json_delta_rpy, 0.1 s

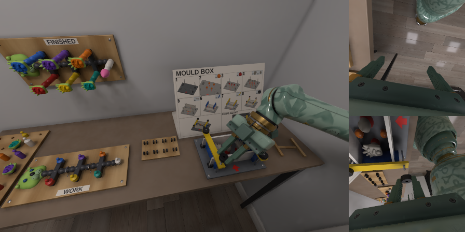R 347 -222 126, -12 60 -79, -98 -19 0, 25. L 252 437 34, 1 -2 -100, -99 13 -1, 110. Base. Head -14 43. Camera 187 -20 484, 71 -18 -68, -25 -97 0

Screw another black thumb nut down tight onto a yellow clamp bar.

{"right": {"position": {"x": 0.7, "y": -0.3, "z": -6.2}, "rotation": {"roll": 0.4, "pitch": -0.5, "yaw": 0.0}, "grip": 0.00}}
